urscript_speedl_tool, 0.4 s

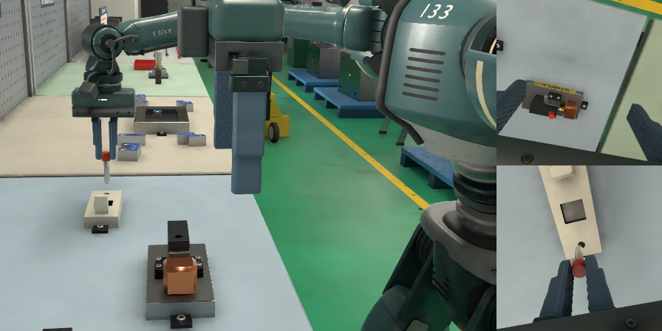R -261 314 1085, -1 100 0, -99 -1 -14, 15. L -6 129 455, 0 100 0, 16 0 -99, 110. Base. Camera 423, 1 29 96, 100 -3 0

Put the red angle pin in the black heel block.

speedl(in_tool([0.184, -0.061, -0.058, 0.00, -0.13, 0.00]), a=5) # right
rq_move(255) # right
speedl(in_tool([0.000, 0.000, 0.000, 0.00, 0.00, 0.00]), a=5) # left
rq_move(0) # left
set_base([0.000, 0.000, 0.000])
